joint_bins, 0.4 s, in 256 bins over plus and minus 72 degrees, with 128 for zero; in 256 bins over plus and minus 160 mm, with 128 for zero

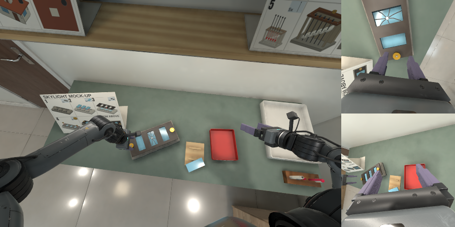R joints -45 18 56 136 -71 -19 -97, 274 -435 353, 67 13 -73, -20 -92 -34, 94. L joints 71 24 -114 79 -52 -5 -146, 456 127 151, -5 -12 -99, -93 36 0, 52. Torso joints 668. Base. Camera 215 -21 978, 37 -14 -92, -36 -93 0

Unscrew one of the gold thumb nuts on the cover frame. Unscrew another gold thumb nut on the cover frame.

128 128 128 128 128 128 128 255 126 121 123 120 127 122 128 142 128 128 128 128
